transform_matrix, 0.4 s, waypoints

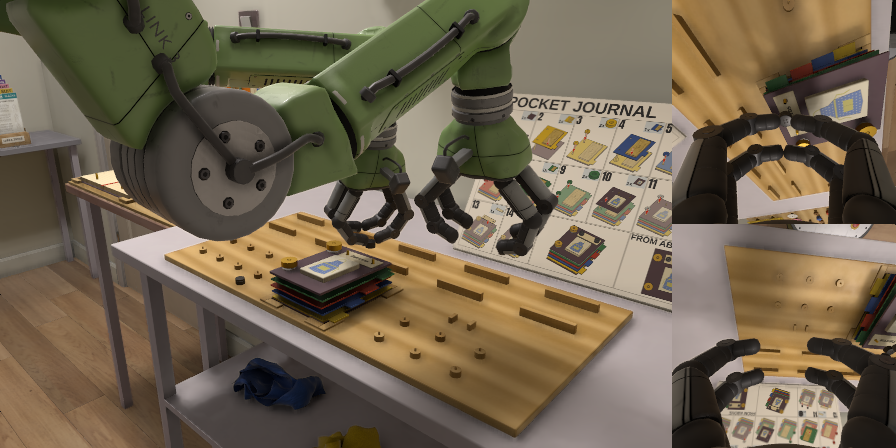R 437 -218 951, 20 3 -98, -13 99 1, 46, tips 19 -31 130, 18 31 130, -18 31 131, -18 -30 131. L 470 -4 891, 7 16 -99, -92 39 0, 9, tips 18 14 131, 18 -11 131, -18 -8 129, -18 8 129. Base. Camera -100 -529 1183, 66 68 -33, 71 -70 -2
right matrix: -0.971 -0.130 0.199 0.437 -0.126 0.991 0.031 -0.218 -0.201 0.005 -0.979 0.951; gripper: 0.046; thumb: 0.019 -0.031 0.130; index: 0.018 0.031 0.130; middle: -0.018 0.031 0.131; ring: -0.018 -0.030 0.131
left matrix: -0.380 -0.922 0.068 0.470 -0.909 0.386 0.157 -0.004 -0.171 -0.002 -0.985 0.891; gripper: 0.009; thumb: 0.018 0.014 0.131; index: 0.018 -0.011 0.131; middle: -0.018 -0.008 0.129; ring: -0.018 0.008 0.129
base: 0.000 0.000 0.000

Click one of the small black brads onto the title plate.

right matrix: -0.971 -0.130 0.199 0.437 -0.127 0.991 0.030 -0.217 -0.201 0.004 -0.980 0.951; thumb: 0.018 -0.031 0.130
left matrix: -0.381 -0.922 0.067 0.468 -0.909 0.387 0.157 -0.011 -0.171 -0.001 -0.985 0.876; gripper: 0.000; thumb: 0.018 0.011 0.130; index: 0.018 -0.007 0.129; middle: -0.018 -0.007 0.129; ring: -0.018 0.007 0.129
